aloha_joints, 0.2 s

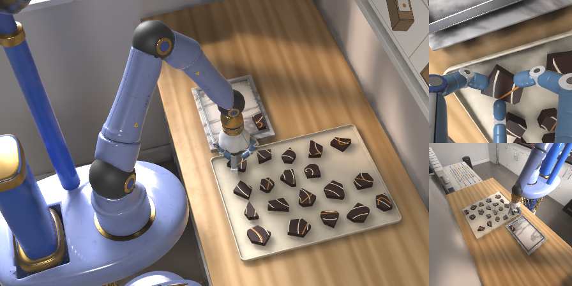R joints -44 37 -24 123 33 26 44, 405 152 859, 0 0 -100, 65 -76 0, 37, tips 0 -24 132, 25 13 132, -24 13 132. Torso joints 577. Base. Camera 118 -1040 2428, 12 63 -77, 96 -28 -8
[-0.775, 0.641, -0.416, 2.155, 0.582, 0.454, 0.765, 0.26, 0.000, -0.024, 0.132, 0.025, 0.013, 0.132, -0.024, 0.013, 0.132, 0.577, 0.000, 0.000, 0.000]

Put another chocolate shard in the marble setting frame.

[-0.801, 0.608, -0.448, 2.157, 0.555, 0.488, 0.790, 0.15, 0.000, -0.020, 0.129, 0.014, 0.008, 0.127, -0.014, 0.009, 0.127, 0.578, 0.000, 0.000, 0.000]
